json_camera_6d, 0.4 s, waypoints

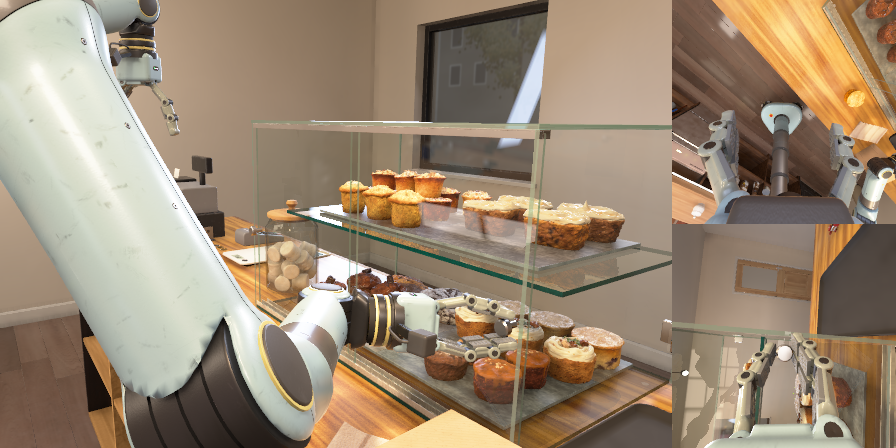R 213 131 661, 99 8 10, -8 100 2, 21. L -366 -169 992, -1 98 19, 98 5 -18, 104. Camera 453, 1 -98 -19
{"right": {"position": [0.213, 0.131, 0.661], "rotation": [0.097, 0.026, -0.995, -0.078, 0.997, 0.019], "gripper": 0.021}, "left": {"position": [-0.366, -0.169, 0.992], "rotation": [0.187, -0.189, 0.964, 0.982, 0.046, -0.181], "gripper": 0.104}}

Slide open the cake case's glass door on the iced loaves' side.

{"right": {"position": [0.205, 0.127, 0.675], "rotation": [0.098, 0.032, -0.995, -0.093, 0.995, 0.023], "gripper": 0.012}, "left": {"position": [-0.365, -0.169, 0.992], "rotation": [0.187, -0.189, 0.964, 0.982, 0.046, -0.181], "gripper": 0.104}}
